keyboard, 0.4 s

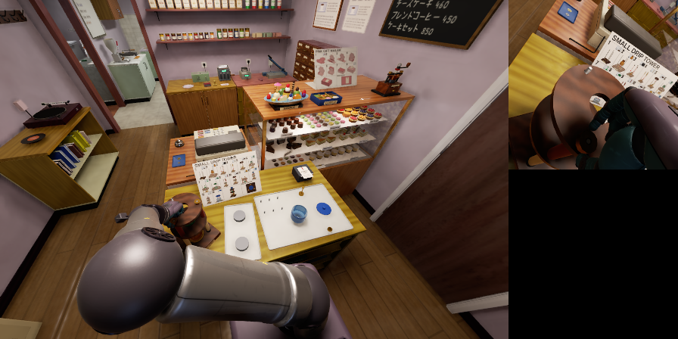R -339 654 367, 1 100 -1, -5 1 100, 20, tips 15 22 124, 15 71 125, 6 44 68, -10 41 60, -22 40 54. Base. Camera 978, 0 70 72, 100 0 0

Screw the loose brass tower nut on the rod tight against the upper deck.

> f1 q32 middle 0 0 4 ring 0 0 3 little 0 -1 3
